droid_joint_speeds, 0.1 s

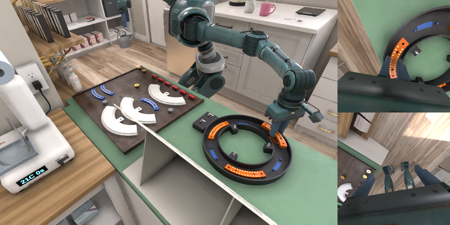R joints 119 18 -92 90 -62 97 -107, 416 -28 233, 0 0 -100, 0 -100 0, 110. L joints 92 139 -87 51 86 -92 14, -180 750 46, -1 1 -100, 98 21 0, 20. Torso joints 303. Base. Camera 192 1206 559, 1 -76 -65, -100 4 -5

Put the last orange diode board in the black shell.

[0.00, -0.01, 0.00, -0.01, 0.00, 0.00, 0.00, 0.00, 0.08, 0.03, -0.08, 0.06, -0.03, 0.06, 0.04, 0.91, 0.000, 0.000, 0.000, 0.00]
